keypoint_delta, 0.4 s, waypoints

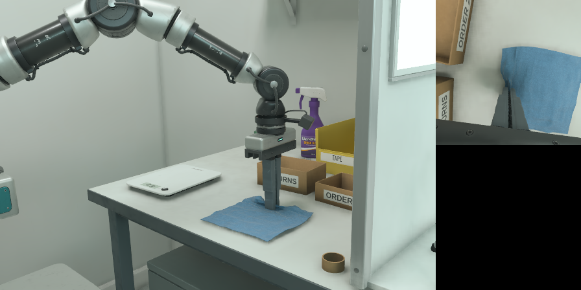R 109 365 954, 0 100 0, -68 0 -73, 3. Camera 379, -1 23 97, 100 4 0

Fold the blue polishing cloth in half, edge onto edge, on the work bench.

R494494492511498515504502508
